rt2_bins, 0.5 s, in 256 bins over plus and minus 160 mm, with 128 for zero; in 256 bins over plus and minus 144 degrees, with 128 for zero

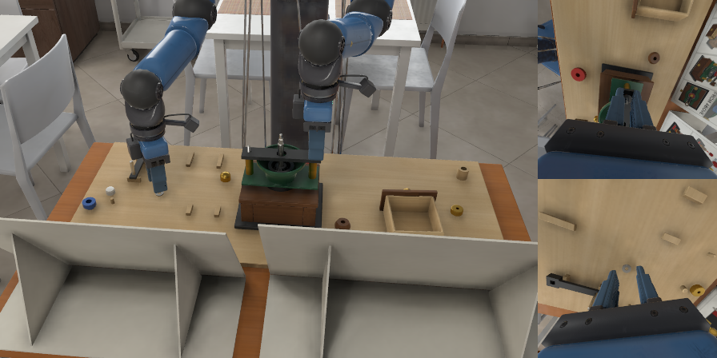R 506 -271 50, 0 0 -100, 87 50 0, 33. L 527 64 166, 0 1 -100, 100 -1 0, 16. Base. Camera 1393 53 787, -78 -7 -63, -9 100 0

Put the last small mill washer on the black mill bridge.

0 127 128 114 128 128 128 166 128 128 128 128 128 128 255 128 128 128
